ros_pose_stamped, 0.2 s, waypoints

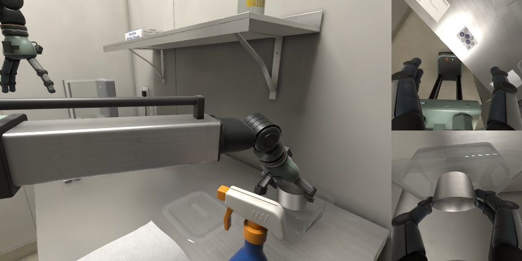R 469 -893 82, 44 -47 -77, 73 69 0, 73, tips 0 -49 145, 12 40 147, -12 42 147. L 549 -103 325, 1 0 -100, 0 -100 0, 126, tips 0 75 145, 12 -74 147, -12 -74 147. Camera -37 -704 397, 94 12 -31, 13 -99 0
right_pose: {position: {x: 0.4688, y: -0.8927, z: 0.0816}, orientation: {x: 0.371, y: 0.863, z: -0.134, w: 0.314}}
right_gripper: {position: 0.0733}
right_thumb: {thumb_x: 0.0000, thumb_y: -0.0495, thumb_z: 0.1453}
right_index: {index_x: 0.0115, index_y: 0.0402, index_z: 0.1466}
right_middle: {middle_x: -0.0115, middle_y: 0.0417, middle_z: 0.1466}
left_pose: {position: {x: 0.5493, y: -0.1033, z: 0.3247}, orientation: {x: 1.000, y: 0.000, z: 0.003, w: 0.001}}
left_gripper: {position: 0.1261}
left_thumb: {thumb_x: 0.0000, thumb_y: 0.0752, thumb_z: 0.1454}
left_index: {index_x: 0.0115, index_y: -0.0741, index_z: 0.1465}
left_middle: {middle_x: -0.0115, middle_y: -0.0741, middle_z: 0.1465}

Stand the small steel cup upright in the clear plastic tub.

right_pose: {position: {x: 0.4700, y: -0.8935, z: 0.0532}, orientation: {x: 0.371, y: 0.863, z: -0.135, w: 0.315}}
right_gripper: {position: 0.0586}
right_thumb: {thumb_x: 0.0000, thumb_y: -0.0362, thumb_z: 0.1451}
right_index: {index_x: 0.0115, index_y: 0.0293, index_z: 0.1455}
right_middle: {middle_x: -0.0115, middle_y: 0.0298, middle_z: 0.1458}
left_pose: {position: {x: 0.5490, y: -0.1031, z: 0.3248}, orientation: {x: 1.000, y: 0.000, z: 0.003, w: 0.001}}
